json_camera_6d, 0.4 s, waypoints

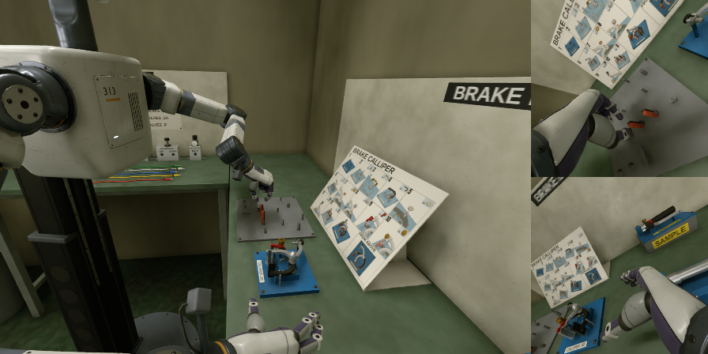R 32 247 432, 24 1 97, 96 12 -24, 96, tips 15 -12 123, 21 106 124, 4 106 125, -13 107 122, -28 104 102. L -14 78 857, -5 80 60, -99 3 -12, 8, tips 15 -30 124, 15 -63 125, 6 -43 74, -10 -40 66, -22 -39 60. Base. Camera 474, 2 -93 -37
{"right": {"position": [0.032, 0.247, 0.432], "rotation": [0.118, -0.993, -0.022, 0.963, 0.120, -0.242], "gripper": 0.096, "thumb": [0.015, -0.012, 0.123], "index": [0.021, 0.106, 0.124], "middle": [0.004, 0.106, 0.125], "ring": [-0.013, 0.107, 0.122], "little": [-0.028, 0.104, 0.102]}, "left": {"position": [-0.014, 0.078, 0.857], "rotation": [0.115, 0.600, -0.792, -0.992, 0.028, -0.123], "gripper": 0.008, "thumb": [0.015, -0.030, 0.124], "index": [0.015, -0.063, 0.125], "middle": [0.006, -0.043, 0.074], "ring": [-0.010, -0.040, 0.066], "little": [-0.022, -0.039, 0.060]}, "base": [0.000, 0.000, 0.000]}

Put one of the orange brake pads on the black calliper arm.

{"right": {"position": [0.032, 0.247, 0.432], "rotation": [0.118, -0.993, -0.022, 0.963, 0.119, -0.242], "gripper": 0.096, "thumb": [0.015, -0.012, 0.123], "index": [0.021, 0.106, 0.124], "middle": [0.004, 0.106, 0.125], "ring": [-0.013, 0.107, 0.122], "little": [-0.028, 0.104, 0.102]}, "left": {"position": [-0.015, 0.101, 0.866], "rotation": [0.115, 0.600, -0.792, -0.992, 0.028, -0.123], "gripper": 0.009, "thumb": [0.016, -0.030, 0.124], "index": [0.015, -0.063, 0.125], "middle": [0.006, -0.044, 0.075], "ring": [-0.010, -0.040, 0.067], "little": [-0.021, -0.039, 0.060]}, "base": [0.000, 0.000, 0.000]}
